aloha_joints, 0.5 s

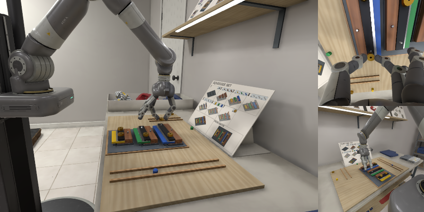R joints 18 36 28 102 -36 57 -171, 602 37 95, -2 0 -100, -100 7 2, 19, tips 0 -23 176, 30 106 171, 0 20 178, -30 106 170. Torso joints 734. Base. Camera 449 -776 341, 16 96 -23, 99 -16 4
[0.311, 0.632, 0.487, 1.780, -0.635, 0.989, -2.984, 0.13, 0.000, -0.023, 0.176, 0.030, 0.106, 0.171, 0.000, 0.020, 0.178, -0.030, 0.106, 0.170, 0.734, 0.000, 0.000, 0.000]

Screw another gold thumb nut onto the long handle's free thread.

[0.380, 0.670, 0.568, 1.788, -0.720, 0.985, -2.998, 0.03, 0.000, -0.018, 0.174, 0.030, 0.106, 0.170, 0.000, 0.014, 0.176, -0.030, 0.106, 0.170, 0.734, 0.000, 0.000, 0.000]
